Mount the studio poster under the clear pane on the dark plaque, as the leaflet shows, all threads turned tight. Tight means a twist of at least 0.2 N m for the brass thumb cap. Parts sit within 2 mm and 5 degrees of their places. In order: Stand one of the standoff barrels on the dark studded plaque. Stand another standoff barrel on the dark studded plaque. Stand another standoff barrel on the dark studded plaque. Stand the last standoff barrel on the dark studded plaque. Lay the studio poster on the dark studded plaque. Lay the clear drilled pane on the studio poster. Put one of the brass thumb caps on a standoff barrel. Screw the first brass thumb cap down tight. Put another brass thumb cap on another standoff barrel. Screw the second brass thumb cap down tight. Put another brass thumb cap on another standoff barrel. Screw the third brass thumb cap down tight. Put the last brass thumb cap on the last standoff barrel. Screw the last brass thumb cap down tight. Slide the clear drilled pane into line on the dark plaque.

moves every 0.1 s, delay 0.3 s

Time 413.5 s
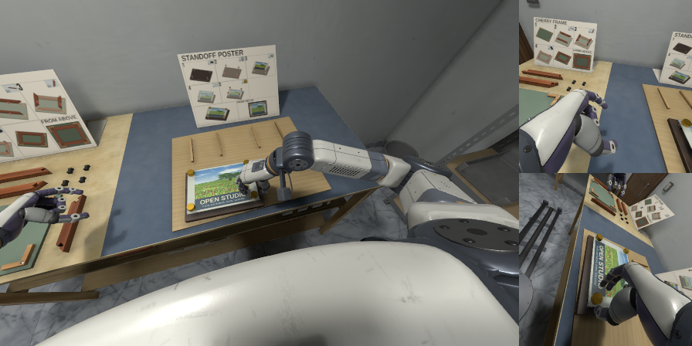C556 R496627317500600501401500516038t514521625i524573626m506573625r490540566l479540559e600596309 L379611299548577542566500425038t511491624i521412625m505464572r491466563l480465559e370528192 E485556

L553508521498511501500
L553508522498513501500
L546507519498512501500e488538522
L536505515499509501500e492555507
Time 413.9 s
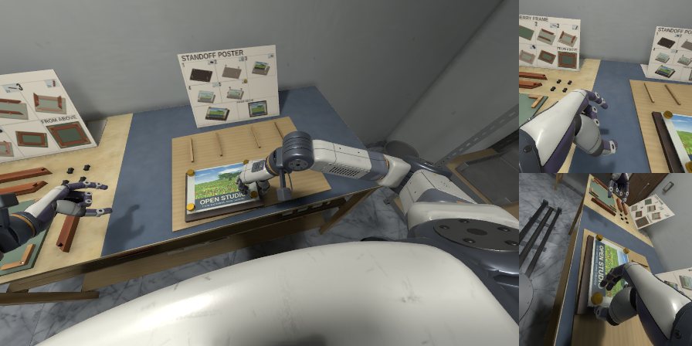C556 R496627317500600501401500516038t514521625i524573626m506573625r490540566l479540559e600596309 L395613304552578536558499419038t511491624i521412625m505464572r491466563l480465559e366531199 E485556

L529504511499507501500e499582492
L530505511499508501500e508601493
L538508514498511501500e515602508
L546509519498513501500e519586529
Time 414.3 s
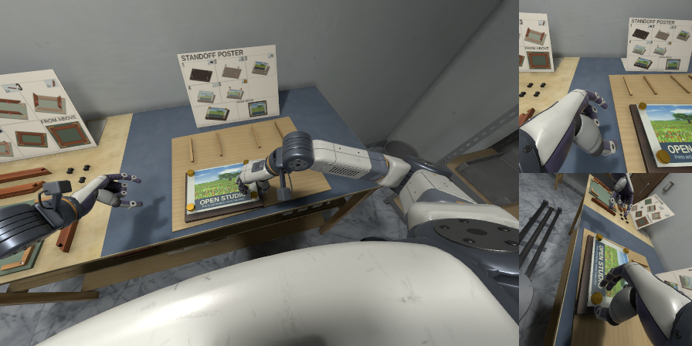C556 R496627317500600500401500516038t514521625i524573626m506573625r490540566l479540559e600596309 L412616310555579527546498411038t511491624i521412625m505464572r491466563l480465559e362545207 E485556

L551514521498513501500e522571540
L552517520498511501500e524559542
L548522517499508501500
L540523515499505501500
